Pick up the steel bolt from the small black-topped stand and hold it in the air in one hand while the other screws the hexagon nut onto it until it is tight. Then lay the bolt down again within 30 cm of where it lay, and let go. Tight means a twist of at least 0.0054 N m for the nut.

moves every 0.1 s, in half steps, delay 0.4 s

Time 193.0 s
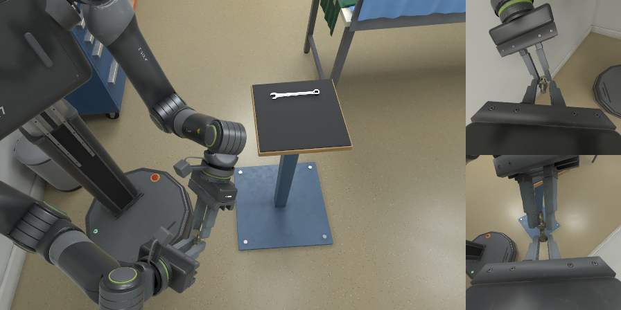C559 R471669296542571556586489450016e388652302 L472663300470569434433533566025e447661383

L496498500535422574500
L496500500535420574500
L498498501535420574500
L498498501535422574500
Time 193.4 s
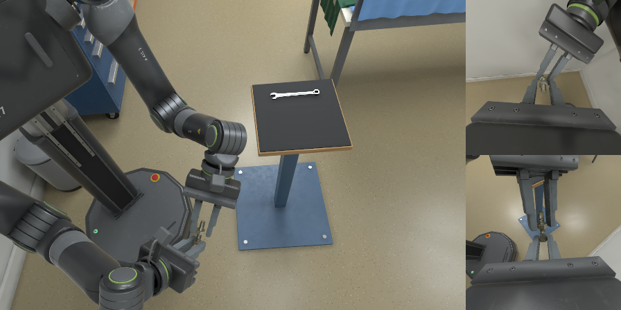C559 R471669296542571556586489450016e388652302 L473663300470569434405472515025e447661383

L498498501535422574500
L498498501535422574500
L498498501534422573500
L498498501535422574500
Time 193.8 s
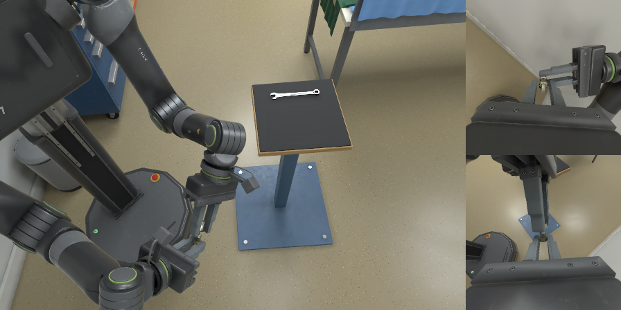C559 R471669296542571556586489450016e388652302 L472663299470569434446431452025e446661383

L496498502535422574500
L498498501535422574500
L497500499535422574500
L498500501535422574500
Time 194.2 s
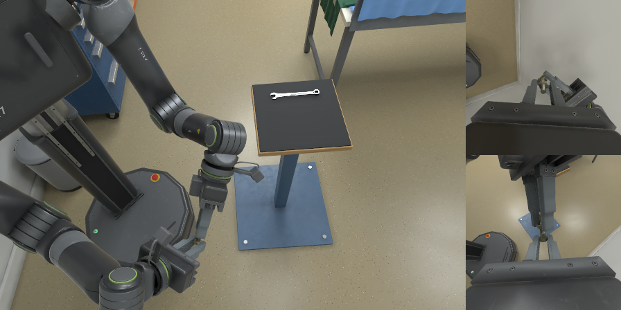C559 R471669296542571556586489450016e388652302 L473663299470569434525439425025e447661384

L496498502532428569475
L496498502520456542500
L498498501507486514500
hold
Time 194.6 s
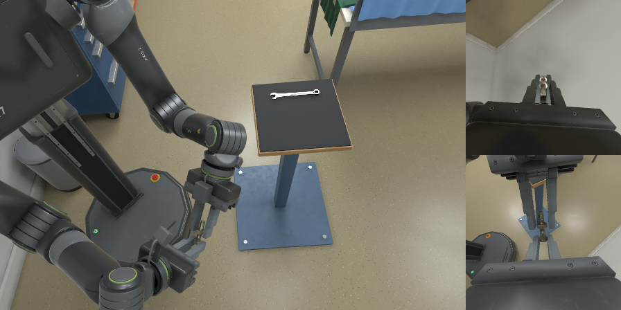C559 R471669296542571556586489450016e388652302 L473663299470569434587491451025e447661383

hold
hold
hold
hold
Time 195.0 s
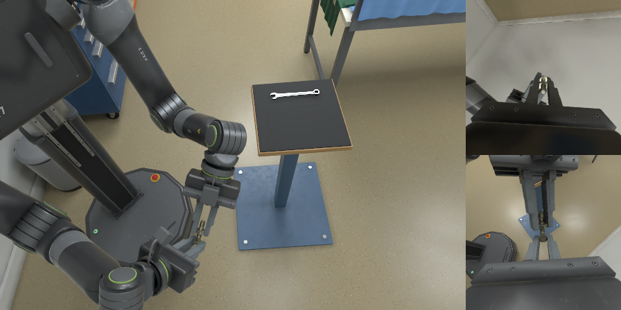C559 R471669296542571556586489450016e388652302 L472663300469569435595520477016e447661383

L496498500485532467500
L497498499471566436500
L497498499466578427500
L498498501465578426500
L498498501465578426500
L496498502465578426500
